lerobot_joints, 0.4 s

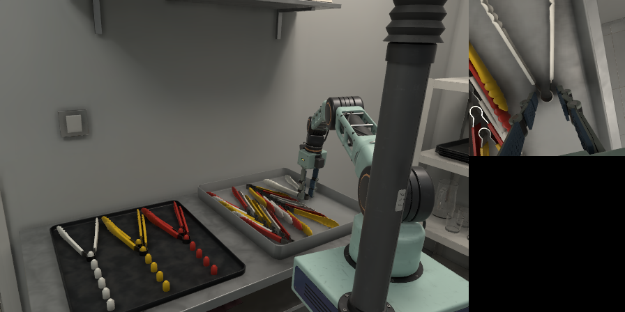R joints 21 71 -4 43 7 62 -36, 684 -255 30, 7 1 -100, 19 -98 0, 41. Torso joints 425. Base. Camera -447 525 614, 88 -36 -31, -37 -93 3
{"j1.pos": 20.6, "j2.pos": 71.3, "j3.pos": -4.4, "j4.pos": 43.3, "j5.pos": 7.3, "j6.pos": 62.0, "j7.pos": -35.9, "grip.pos": 30, "t1.pos": 424.8, "forward.pos": 0.0, "left.pos": 0.0, "turn_left.pos": 0.0}

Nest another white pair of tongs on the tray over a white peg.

{"j1.pos": 20.6, "j2.pos": 71.3, "j3.pos": -4.4, "j4.pos": 43.3, "j5.pos": 7.2, "j6.pos": 62.0, "j7.pos": -36.0, "grip.pos": 1, "t1.pos": 424.8, "forward.pos": -0.1, "left.pos": 0.0, "turn_left.pos": 0.0}
